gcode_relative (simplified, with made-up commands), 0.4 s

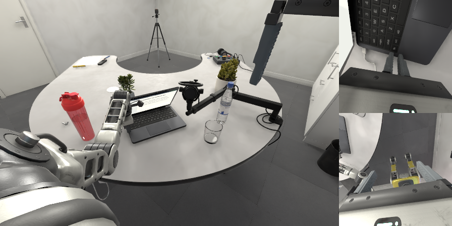R 339 26 484, 0 0 -100, 0 -100 0, 110. L 414 584 27, 7 14 -99, -41 -90 -16, 13. Camera 105 53 571, 61 51 -61, 64 -77 0

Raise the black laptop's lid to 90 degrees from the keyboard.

T2 G91 G1 X5.1 Y13.9 Z-6.0 A-0.7 B0.6 C0.1 S44.8
